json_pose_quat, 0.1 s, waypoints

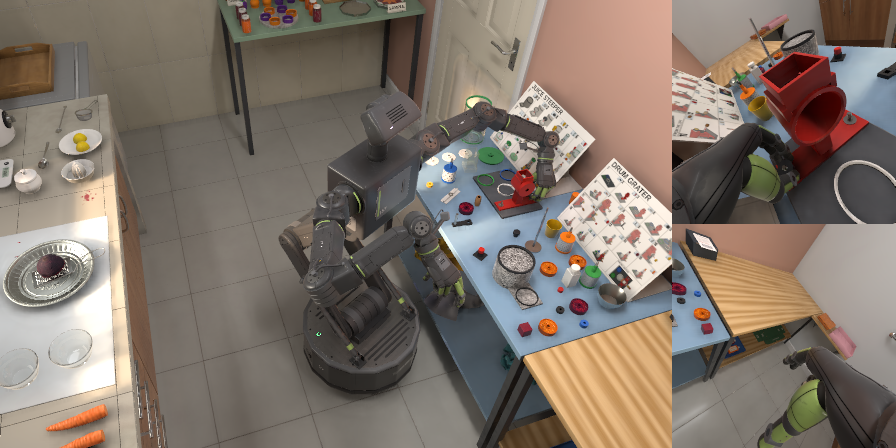R 450 -197 302, 0 0 -100, 100 0 0, 96, tips 15 -12 123, 24 105 124, 6 106 125, -10 40 67, -22 38 62. L 325 614 35, -12 -15 -98, -77 64 -1, 14, tips 22 -33 123, 24 -60 125, 6 -63 124, -10 -43 56, -22 -41 51. Base. Camera 907 -1100 1569, -48 50 -72, 72 70 0
{"right": {"position": [0.450, -0.197, 0.302], "rotation": [0.000, -0.707, -0.707, 0.001], "gripper": 0.096, "thumb": [0.015, -0.012, 0.123], "index": [0.024, 0.105, 0.124], "middle": [0.006, 0.106, 0.125], "ring": [-0.010, 0.040, 0.067], "little": [-0.022, 0.038, 0.062]}, "left": {"position": [0.325, 0.614, 0.035], "rotation": [0.084, 0.422, -0.902, 0.043], "gripper": 0.014, "thumb": [0.022, -0.033, 0.123], "index": [0.024, -0.060, 0.125], "middle": [0.006, -0.063, 0.124], "ring": [-0.010, -0.043, 0.056], "little": [-0.022, -0.041, 0.051]}, "base": [0.000, 0.000, 0.000]}

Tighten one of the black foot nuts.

{"right": {"position": [0.450, -0.198, 0.301], "rotation": [0.001, -0.707, -0.707, 0.001], "index": [0.023, 0.106, 0.124], "middle": [0.005, 0.106, 0.125], "ring": [-0.009, 0.040, 0.066], "little": [-0.021, 0.039, 0.060]}, "left": {"position": [0.325, 0.616, 0.036], "rotation": [0.085, 0.422, -0.902, 0.042], "gripper": 0.001, "thumb": [0.021, -0.033, 0.123], "index": [0.024, -0.059, 0.125], "middle": [0.006, -0.062, 0.124], "ring": [-0.011, -0.042, 0.056], "little": [-0.021, -0.041, 0.051]}}
